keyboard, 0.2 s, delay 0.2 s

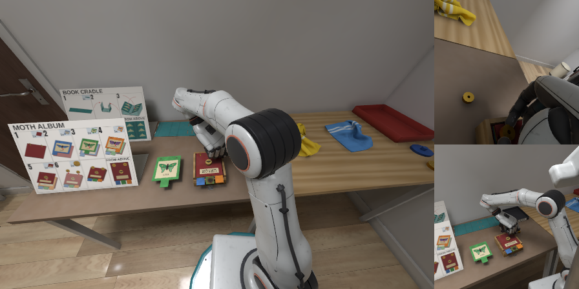R -6 536 472, -1 100 1, 83 2 -56, 7, tips 25 45 154, 25 86 155, 9 62 93, -14 58 83, -30 58 75. Base. Camera 594, 0 70 71, 100 0 0

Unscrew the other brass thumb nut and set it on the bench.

> d2 q24 x7 index -1 1 1 middle 0 1 -1 ring -1 2 -1
